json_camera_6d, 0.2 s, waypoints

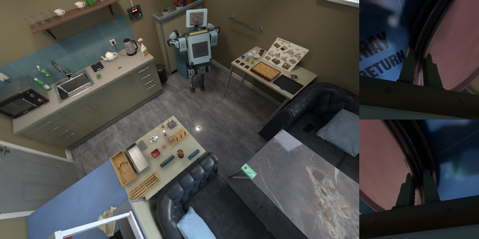R 385 -1636 2583, -43 54 73, 88 7 47, 15. L 49 -1560 2578, 61 31 73, 77 -44 -46, 15. Base. Camera 2222, -10 -49 -86
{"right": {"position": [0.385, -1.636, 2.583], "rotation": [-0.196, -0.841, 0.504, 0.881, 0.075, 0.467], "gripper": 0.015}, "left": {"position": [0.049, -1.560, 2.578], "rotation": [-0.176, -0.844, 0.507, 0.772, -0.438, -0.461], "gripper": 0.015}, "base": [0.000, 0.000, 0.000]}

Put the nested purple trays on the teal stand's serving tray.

{"right": {"position": [0.381, -1.636, 2.580], "rotation": [-0.211, -0.839, 0.501, 0.866, 0.078, 0.494], "gripper": 0.000}, "left": {"position": [0.053, -1.563, 2.573], "rotation": [-0.192, -0.841, 0.506, 0.747, -0.459, -0.480], "gripper": 0.000}, "base": [0.000, 0.000, 0.001]}
